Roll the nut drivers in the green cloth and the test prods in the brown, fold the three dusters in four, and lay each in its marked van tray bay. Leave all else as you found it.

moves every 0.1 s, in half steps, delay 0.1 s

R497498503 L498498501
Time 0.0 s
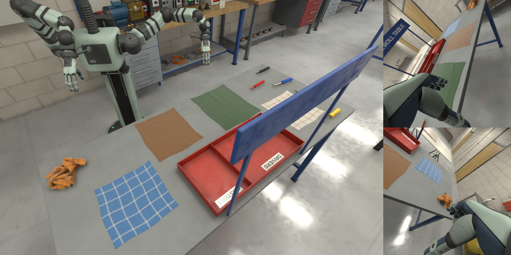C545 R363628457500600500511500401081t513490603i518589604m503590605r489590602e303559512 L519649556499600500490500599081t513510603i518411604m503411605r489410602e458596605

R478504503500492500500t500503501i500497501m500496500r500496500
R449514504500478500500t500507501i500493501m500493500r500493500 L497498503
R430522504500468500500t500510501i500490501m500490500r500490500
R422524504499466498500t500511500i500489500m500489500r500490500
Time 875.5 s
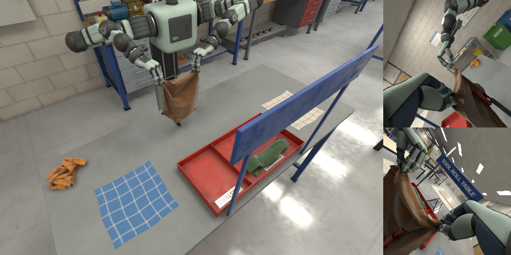C545 R469605427534592482576462447000t512533604i518543606m504543606r489538602e372585474 L505607454474592470560540570000t513469605i518458605m506459606r490462602e578560537

R506474517496482495500 L507474517495502504500
R506474517496484495500e494496508 L507472517495500504500
R506476517496484495500 L508474518497500503500
R507484523497480497500 L510484524499500503500
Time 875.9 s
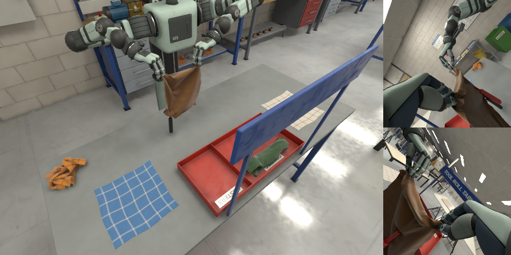C545 R470600431540590484581457459000t512533604i518543606m504543606r489538602e371584476 L506601457471590467559544568000t513469605i518458605m506459606r490462602e581558542

R509490529499476498500 L510494530
R510496530500476500500 L512496532
R510496532500476500500 L510496532
R510496532500476500500 L510496532
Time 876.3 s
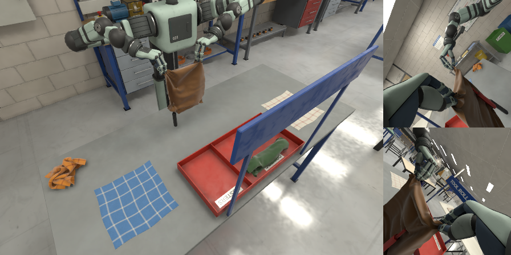C545 R472598436543590490586456473000t512534604i518543606m504543606r489538602e371585476 L508600462471590467559544568000t513469605i518458605m506459606r490462602e583558547

R510496530500474500500 L511496534
R510496530500474500500 L511496534
R510494532500476500500 L510496532
R510494532500476500500 L510496532
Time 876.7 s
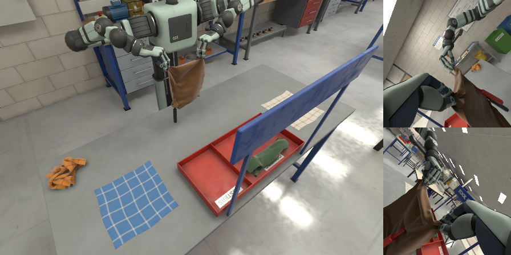C545 R474598442544590498589456489000t512534604i518543606m504543606r489538602e372584475 L511599469471590467559544568000t513469605i518458605m506459606r490462602e585557553

R512496532500476500500 L510496532
R512496530500476500500 L510496532
R509496529502476499500 L510496532
R506496519 L507498521
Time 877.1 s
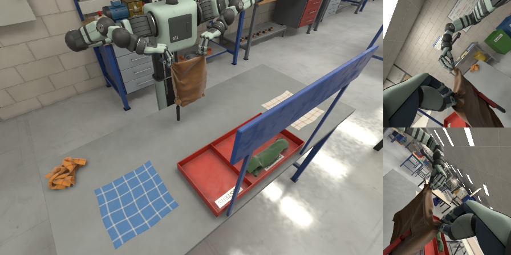C545 R476597449543590506590456506000t512534604i518543606m504543606r489538602e374583472 L513599475471590467559544568000t513469605i518458605m506459606r490462602e588558559

R501498510500496500500
hold
hold
R501498502
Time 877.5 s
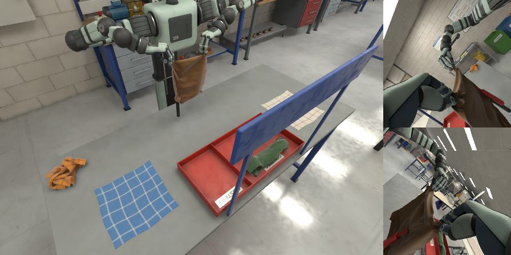C545 R477597450543590508589456509000t513534604i518543606m504543606r489538602e374583471 L513599477471590467559544568000t513469605i518458605m506459606r490462602e588558562

hold
hold
hold
B491500500
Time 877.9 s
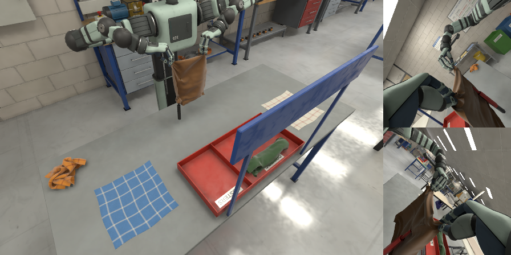C545 R477597450543590508589456509000t513534604i518543606m504543606r489538602e374583471 L513599477471590467559544568000t513469605i518458605m506459606r490462602e588558562

B477500500
B464500501
B459500501
B465500500
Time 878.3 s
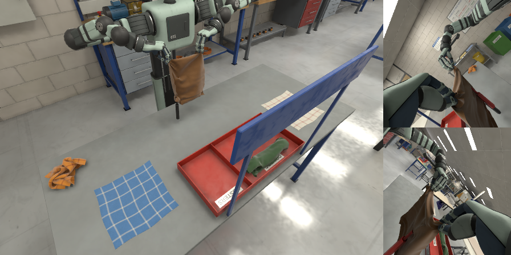C545 R471597459543590509589456509000t513534604i518543606m504543606r489538602e369583479 L507599485471590467559544568000t513469605i518458605m506459606r490462602e583558569

B480500500
hold
hold
hold
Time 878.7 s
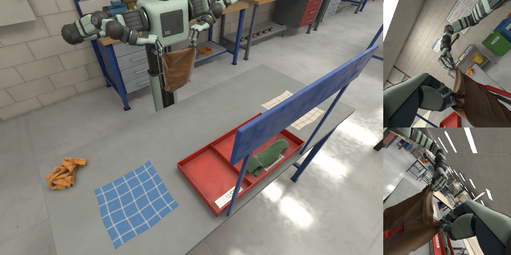C545 R466597466543590508589456509000t513534604i518543606m504543606r489538602e364582486 L503599492471590467558544568000t513469605i518458605m506459606r490462602e577558577

hold
hold
hold
hold
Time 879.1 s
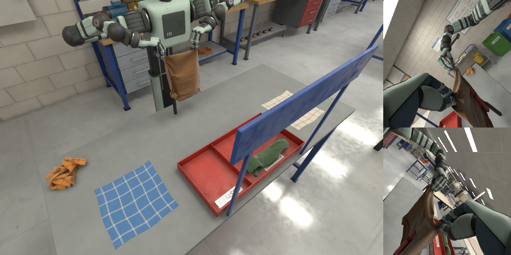C545 R466597466543590508589456510000t512534604i518543606m504543606r489538602e364583486 L502598493471590466559544568000t513469605i518458605m506459606r490462602e578558577

hold
hold
hold
hold
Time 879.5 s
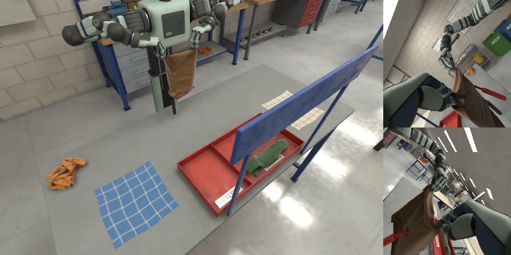C545 R467597465543590508589456509000t512534604i518543606m504543606r489538602e364582486 L503599491471590467558544568000t513469605i518458605m506459606r490462602e578558577

hold
hold
hold
hold
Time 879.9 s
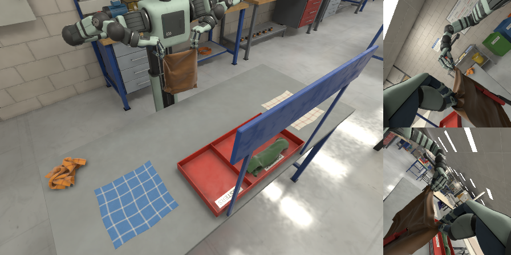C545 R466597466543590508589456509000t512534604i518543606m504543606r489538602e364583486 L503599492471590467559544568000t513469605i518458605m506459606r490462602e578558577

hold
hold
hold
hold
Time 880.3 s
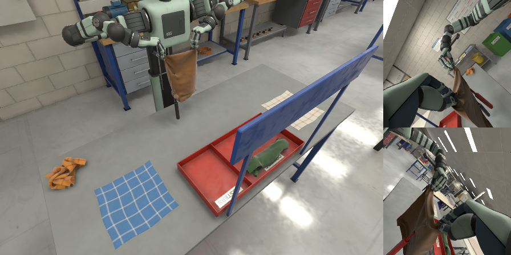C545 R467597465543590508589456509000t512534604i518543606m504543606r489538602e364583486 L503599492471590467559544568000t513469605i518458605m506459606r490462602e578558577

hold
hold
hold
hold
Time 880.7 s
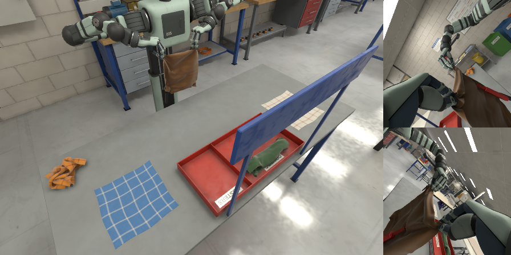C545 R467597465543590508589456509000t512534604i518543606m504543606r489538602e364583486 L503599492471590467559544568000t513469605i518458605m506459606r490462602e578558577

hold
hold
hold
hold
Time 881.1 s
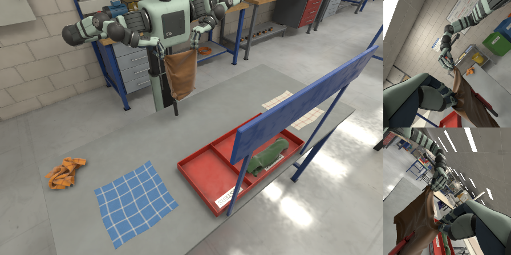C545 R467597465543590508589456509000t512534604i518543606m504543606r489538602e364583486 L503599492471590467559544568000t513469605i518458605m506459606r490462602e578558577

hold
hold
hold
hold
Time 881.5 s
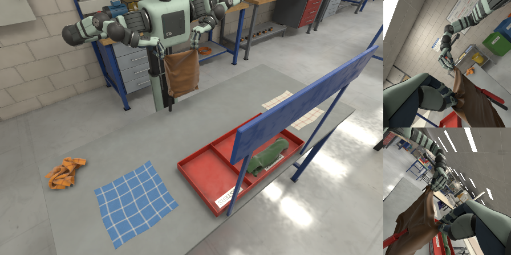C545 R467597465543590508589456509000t512534604i518543606m504543606r489538602e364583486 L503599492471590467559544568000t513469605i518458605m506459606r490462602e578558577

hold
hold
hold
hold
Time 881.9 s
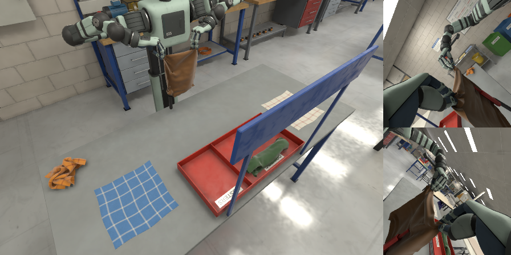C545 R467597465543590508589456509000t512534604i518543606m504543606r489538602e364583486 L503599492471590467559544568000t513469605i518458605m506459606r490462602e578558577

hold
hold
hold
hold
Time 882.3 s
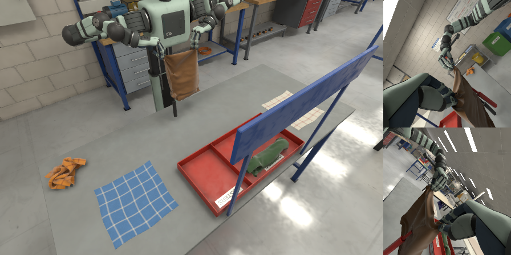C545 R467597465543590508589456509000t512534604i518543606m504543606r489538602e364583486 L503599492471590467559544568000t513469605i518458605m506459606r490462602e578558577

hold
hold
hold
hold
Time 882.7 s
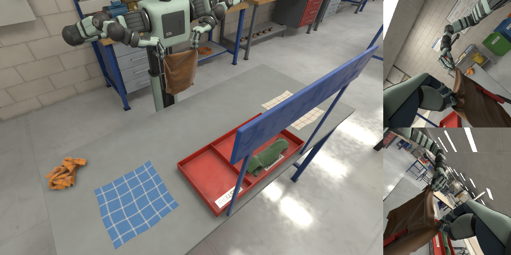C545 R467597465543590508589456509000t512534604i518543606m504543606r489538602e364583486 L503599492471590467559544568000t513469605i518458605m506459606r490462602e578558577

hold
hold
hold
hold
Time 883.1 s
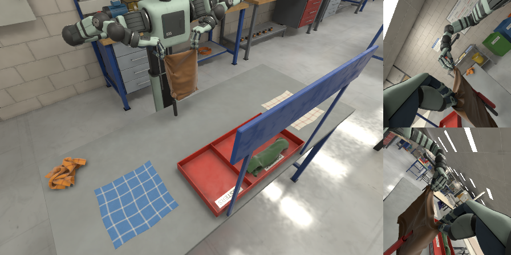C545 R467597465543590508589456509000t512534604i518543606m504543606r489538602e364583486 L503599492471590467559544568000t513469605i518458605m506459606r490462602e578558577

hold
hold
hold
hold
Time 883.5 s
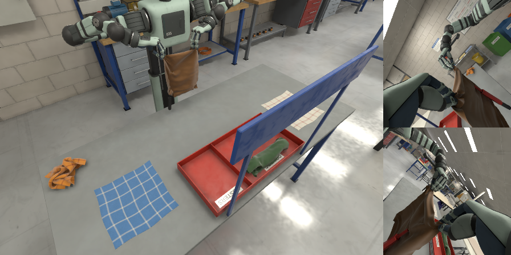C545 R467597465543590508589456509000t512534604i518543606m504543606r489538602e364583486 L503599492471590467559544568000t513469605i518458605m506459606r490462602e578558577

hold
hold
hold
hold
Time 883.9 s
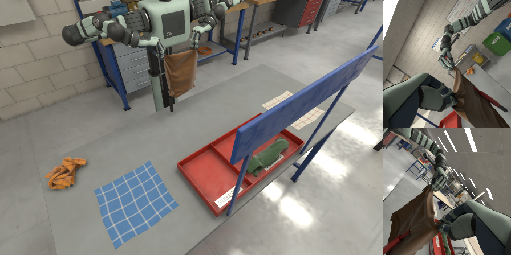C545 R467597465543590508589456509000t512534604i518543606m504543606r489538602e364583486 L503599492471590467559544568000t513469605i518458605m506459606r490462602e578558577

hold
hold
hold
hold
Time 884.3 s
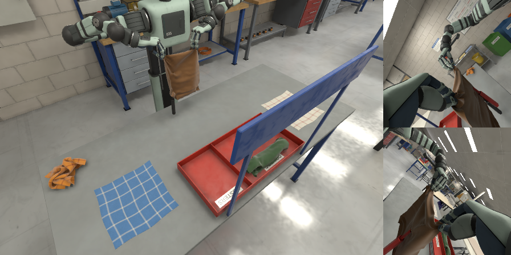C545 R467597465543590508589456509000t512534604i518543606m504543606r489538602e364583486 L503599492471590467559544568000t513469605i518458605m506459606r490462602e578558577

hold
hold
hold
hold
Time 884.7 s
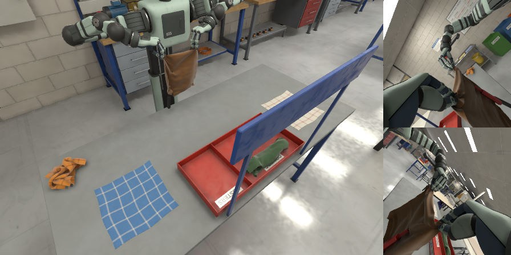C545 R467597465543590508589456509000t512534604i518543606m504543606r489538602e364583486 L503599492471590467559544568000t513469605i518458605m506459606r490462602e578558577

hold
hold
hold
hold
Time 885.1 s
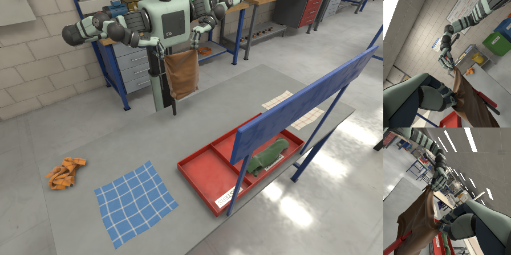C545 R467597465543590508589456509000t512534604i518543606m504543606r489538602e364583486 L503599492471590467559544568000t513469605i518458605m506459606r490462602e578558577

hold
hold
hold
hold
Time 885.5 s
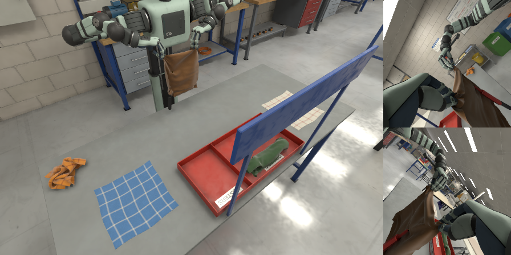C545 R467597465543590508589456509000t512534604i518543606m504543606r489538602e364583486 L503599492471590467559544568000t513469605i518458605m506459606r490462602e578558577

hold
hold
hold
hold
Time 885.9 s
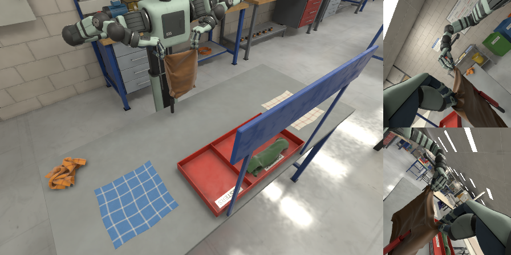C545 R467597465543590508589456509000t512534604i518543606m504543606r489538602e364583486 L503599492471590467559544568000t513469605i518458605m506459606r490462602e578558577

hold
hold
hold
hold
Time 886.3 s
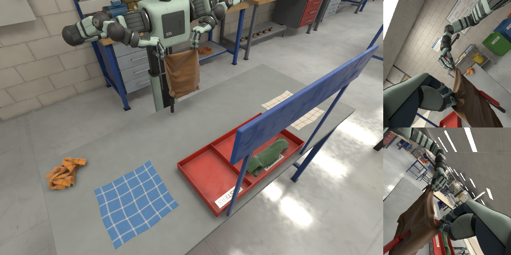C545 R467597465543590508589456509000t512534604i518543606m504543606r489538602e364583486 L503599492471590467559544568000t513469605i518458605m506459606r490462602e578558577

hold
hold
hold
hold
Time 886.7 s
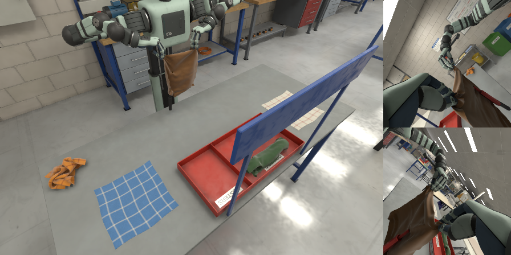C545 R467597465543590508589456509000t512534604i518543606m504543606r489538602e364583486 L503599492471590467559544568000t513469605i518458605m506459606r490462602e578558577

hold
hold
hold
hold
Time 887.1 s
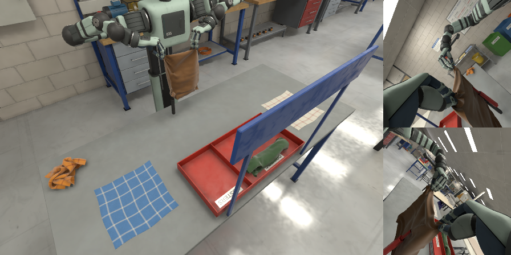C545 R467597465543590508589456509000t512534604i518543606m504543606r489538602e364583486 L503599492471590467559544568000t513469605i518458605m506459606r490462602e578558577

hold
hold
hold
hold
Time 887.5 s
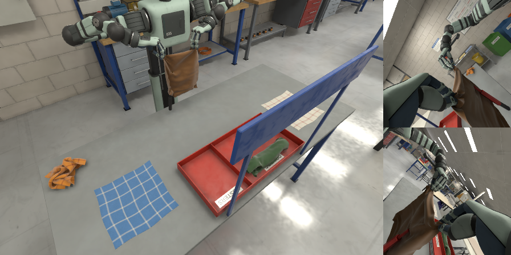C545 R467597465543590508589456509000t512534604i518543606m504543606r489538602e364583486 L503599492471590467559544568000t513469605i518458605m506459606r490462602e578558577

hold
hold
hold
hold
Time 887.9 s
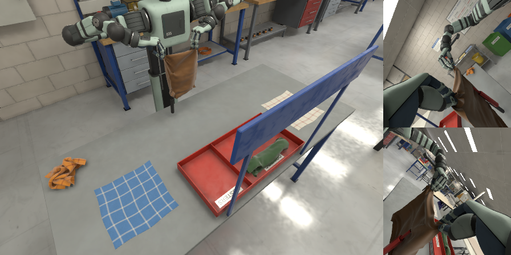C545 R467597465543590508589456509000t512534604i518543606m504543606r489538602e364583486 L503599492471590467559544568000t513469605i518458605m506459606r490462602e578558577

hold
hold
hold
hold
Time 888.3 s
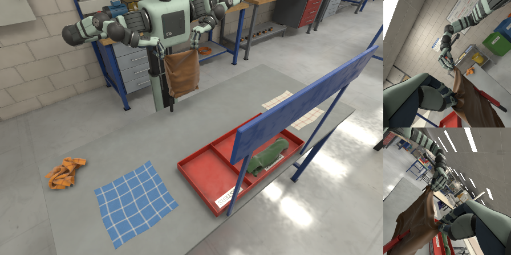C545 R467597465543590508589456509000t512534604i518543606m504543606r489538602e364583486 L503599492471590467559544568000t513469605i518458605m506459606r490462602e578558577

hold
hold
hold
hold
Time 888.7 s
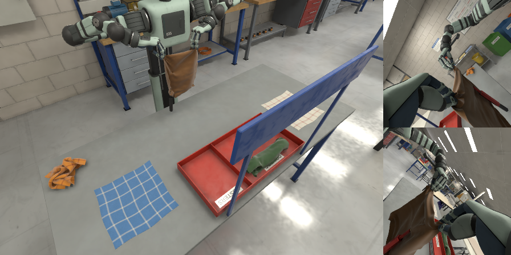C545 R467597465543590508589456509000t512534604i518543606m504543606r489538602e364583486 L503599492471590467559544568000t513469605i518458605m506459606r490462602e578558577

hold
hold
hold
hold
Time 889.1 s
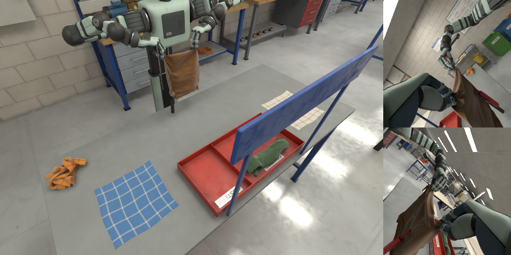C545 R467597465543590508589456509000t512534604i518543606m504543606r489538602e364583486 L503599492471590467559544568000t513469605i518458605m506459606r490462602e578558577

hold
hold
hold
hold
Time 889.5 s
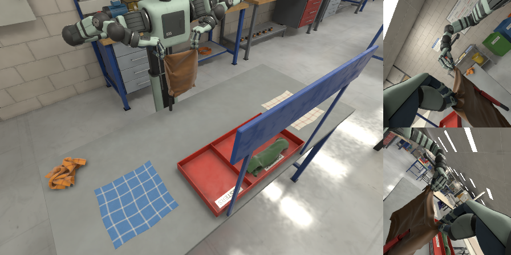C545 R467597465543590508589456509000t512534604i518543606m504543606r489538602e364583486 L503599492471590467559544568000t513469605i518458605m506459606r490462602e578558577

hold
hold
hold
hold
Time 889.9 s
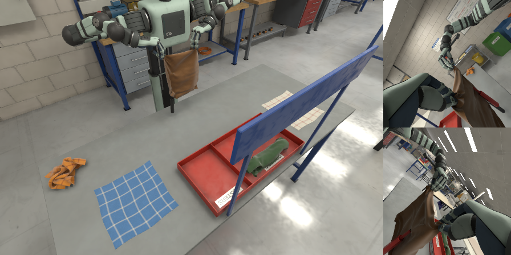C545 R467597465543590508589456509000t512534604i518543606m504543606r489538602e364583486 L503599492471590467559544568000t513469605i518458605m506459606r490462602e578558577

hold
hold
hold
hold
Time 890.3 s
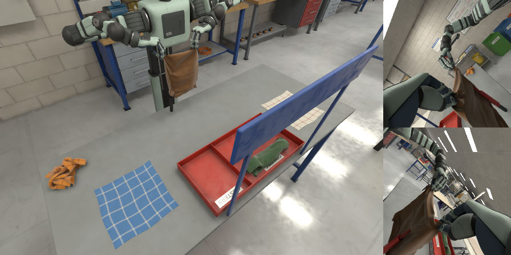C545 R467597465543590508589456509000t512534604i518543606m504543606r489538602e364583486 L503599492471590467559544568000t513469605i518458605m506459606r490462602e578558577

hold
hold
hold
hold
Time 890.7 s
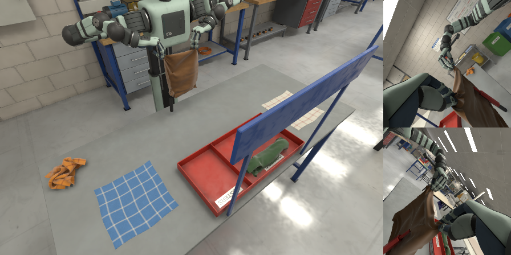C545 R467597465543590508589456509000t512534604i518543606m504543606r489538602e364583486 L503599492471590467559544568000t513469605i518458605m506459606r490462602e578558577

hold
hold
hold
hold
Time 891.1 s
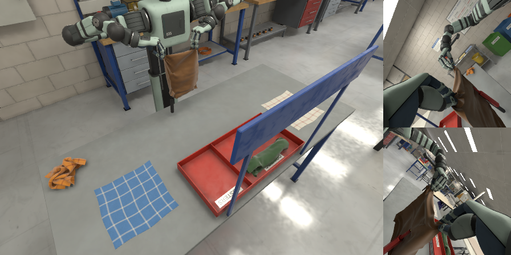C545 R467597465543590508589456509000t512534604i518543606m504543606r489538602e364583486 L503599492471590467559544568000t513469605i518458605m506459606r490462602e578558577

hold
hold
hold
hold
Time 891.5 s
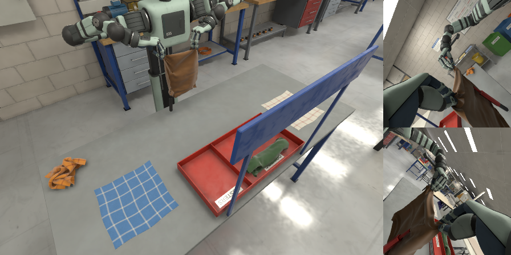C545 R467597465543590508589456509000t512534604i518543606m504543606r489538602e364583486 L503599492471590467559544568000t513469605i518458605m506459606r490462602e578558577

R501502504 L502502506
R502506506500498500500 L502506506
R502508508 L504508505501500497500
R504508505499498503500 L504508505
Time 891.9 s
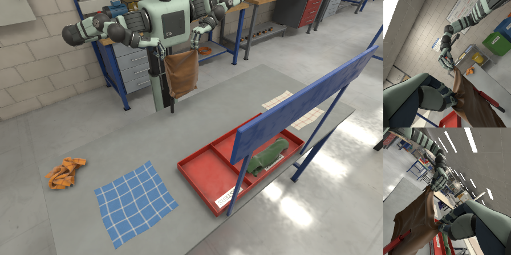C545 R467598466543590509589456510000t513534604i518543606m504543606r489538602e364583486 L503600492471590467559544568000t513469605i518458605m506459606r490462602e578558577

R504508505499496503500 L504506505
R504508505 L504508507
R504506505500498500500 L502508508
R504506507498498501500 L502506508502500499500
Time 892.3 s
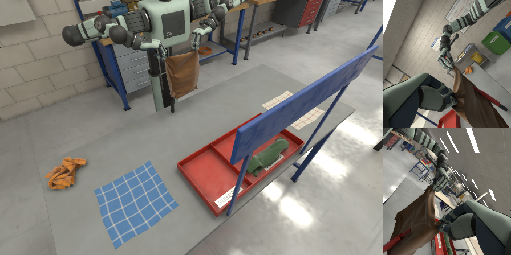C545 R468600466542590509590457512000t513534604i518543606m504543606r489538602e365583485 L504602493472590467559543568000t513469605i518458605m506459606r490462602e578559577

R508506510499496503500 L507506508
R513506513 L514506510501500497500
R515504514501498502500 L517504513501500497500
R515504514499498503500 L515504514
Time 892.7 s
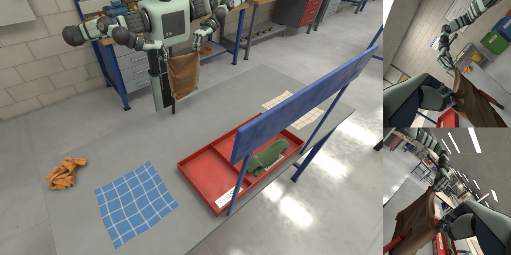C545 R470602468541591510590458514000t513534604i518543606m504543606r489538602e366582484 L506603494473591469560541569000t513469605i518458605m506459606r490462602e579559579

R515504514499496503500 L513504515502500499500
R515504514499496503500 L515504514501500497500
R515504514 L515504514501500497500
R515504514501496502500 L513506515
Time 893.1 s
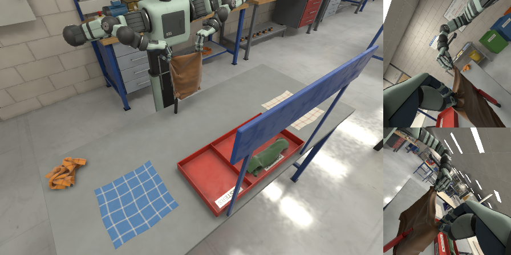C545 R473603470539592510590460516000t513534604i518543606m504543606r489538602e368581482 L509605497474592469560540569000t513469605i518458605m506459606r490462602e580560582

R515504514501496502500 L515506514502500499500
R515504514499498503500 L515506514503500497500
R514504512499498503500 L514504512
R513506513499496503500 L514504512
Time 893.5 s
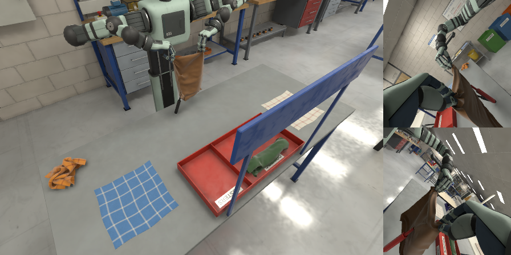C545 R476604473537592511591462518000t513534604i518543606m504543606r489538602e370580479 L512606499475593471560538570000t513469605i518458605m506459606r490462602e580561586

R513508515499498503500 L515508514502500499500
R516510516499502503500 L516512516503500497500
R518512515499504504500 L516512516503500497500
R516512516 L515512514503500497500
